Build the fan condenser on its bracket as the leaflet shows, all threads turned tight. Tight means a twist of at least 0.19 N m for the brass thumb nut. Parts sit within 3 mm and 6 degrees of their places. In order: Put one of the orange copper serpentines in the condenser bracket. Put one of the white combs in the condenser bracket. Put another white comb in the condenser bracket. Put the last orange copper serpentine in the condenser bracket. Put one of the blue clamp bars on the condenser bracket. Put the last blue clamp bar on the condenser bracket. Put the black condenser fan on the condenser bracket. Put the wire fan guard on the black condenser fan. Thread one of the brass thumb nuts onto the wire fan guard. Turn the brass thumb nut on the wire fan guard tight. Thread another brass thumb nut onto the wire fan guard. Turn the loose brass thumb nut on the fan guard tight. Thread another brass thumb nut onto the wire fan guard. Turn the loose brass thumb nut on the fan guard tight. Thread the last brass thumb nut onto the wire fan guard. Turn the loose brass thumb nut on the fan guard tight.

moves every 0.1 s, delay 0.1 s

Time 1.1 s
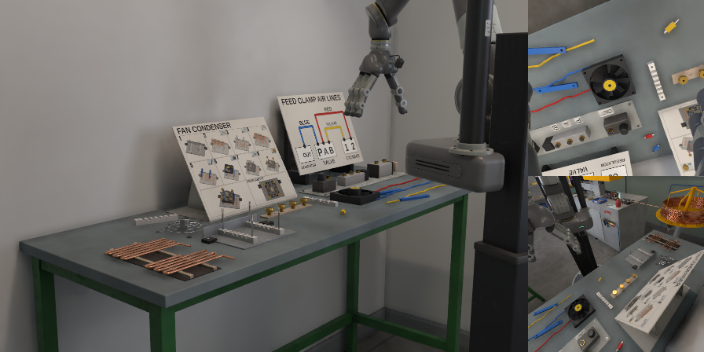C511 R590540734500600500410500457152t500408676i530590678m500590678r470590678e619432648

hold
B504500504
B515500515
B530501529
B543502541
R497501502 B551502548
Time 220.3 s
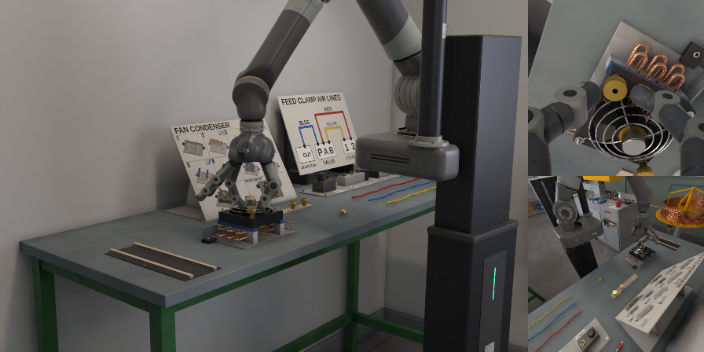C511 R494591638500600500402500518027t500473676i530625657m500524678r470624657e555443642

R500500500500449500500e497500513
R500500500500449499500
R500499500500449499500
R500499501500449500500
R500500500499449500500
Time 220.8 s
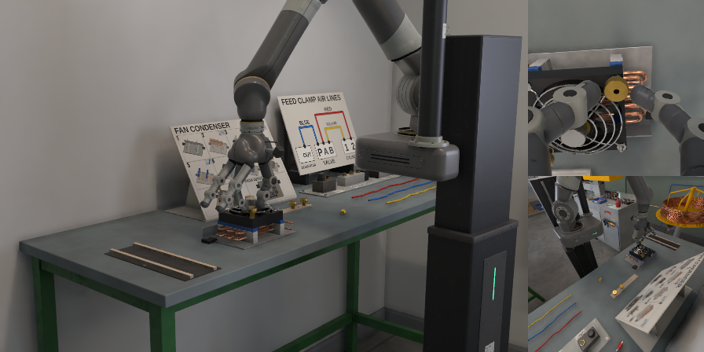C511 R495591638500600500426500433027t500473676i530625657m500524678r470625657e553443651

R500500500500450500500
R499500500500450500500
R500500500500449500500e496502513
R500500501500449500500
R501501500500449500500
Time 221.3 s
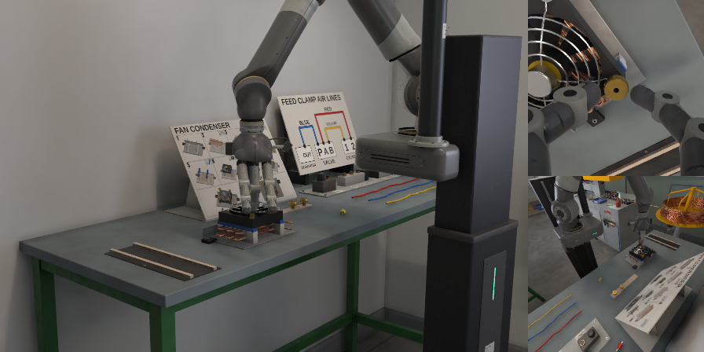C511 R494591638500600500526500403027t500473676i530625657m500524678r470625657e551444660

R500500500500449500500
R500500500500449500500
R500500500500449500500e497504514
R500500500500452500500
R500500500500469500500
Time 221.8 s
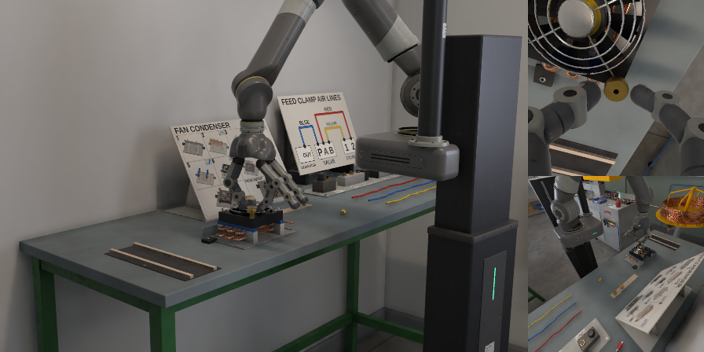C511 R495591638500600500592500461027t500473676i530625657m500524678r470625657e549446669

hold
hold
hold
R500501500t500505500m500494500
R500503500500500500500
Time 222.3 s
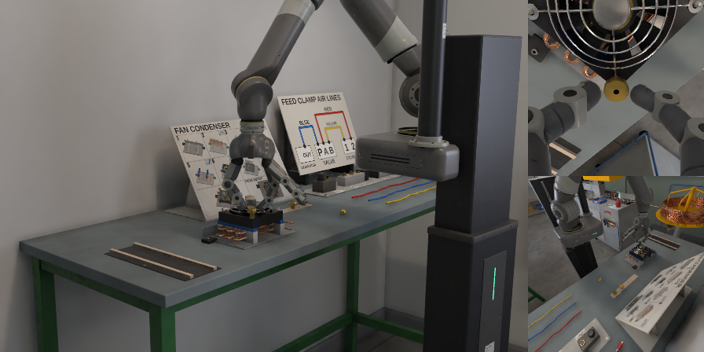C511 R495591638500600500600500497027t500473676i530625657m500524678r470625657e549446671

Rt500505500m500494500
R500501500t500505500m500500499
Rt500502499i500499501m500495498r500499501
R500501500500504500500t500503498i500496504m500491497r500495504
R500501500500522500500i500493506r500493506
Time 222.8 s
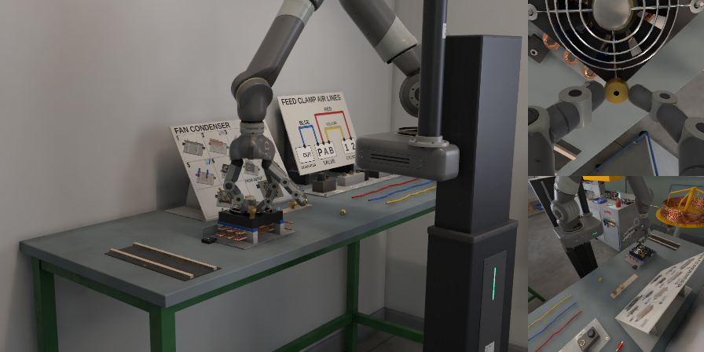C511 R494592638500600500600500496020t500478676i530625657m500521678r470624657e548447671

R500500500500542500500t500503499i500492507r500492506
R500500500500550500500i500493505m500492498r500492506
R500500501500551500500t500504499i500494504r500492506
R500500501500552500500e504496482
R500500500500552500500i500493504r500494504
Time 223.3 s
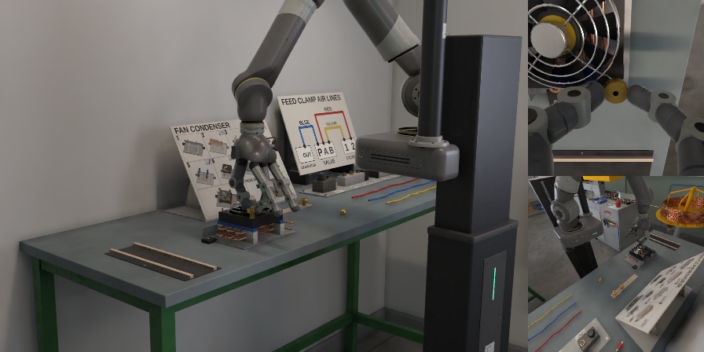C511 R495592638500600500572500430019t500477676i530614665m500520678r470614665e550445665

R499500500500551500500i500492505r500493505
R499500501500551500500
R500500501500551500500
R500501501500551500500
R500501501500551500500
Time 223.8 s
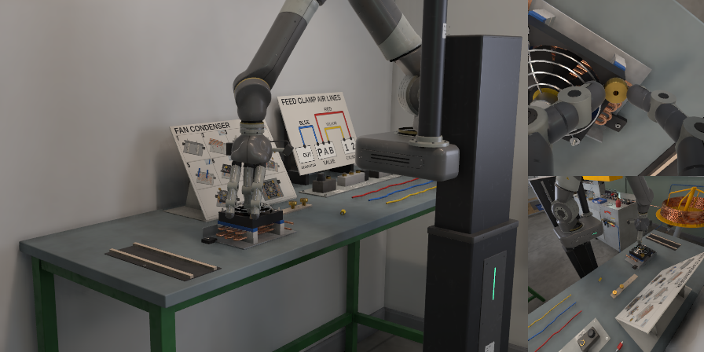C511 R495592638500600500479500402019t500478676i530606671m500521678r470606671e551444656

R500500501500551500500e504500480
R500500501500551500500
R500501500501551500500
R500501501500551500500
R501500500500551500500
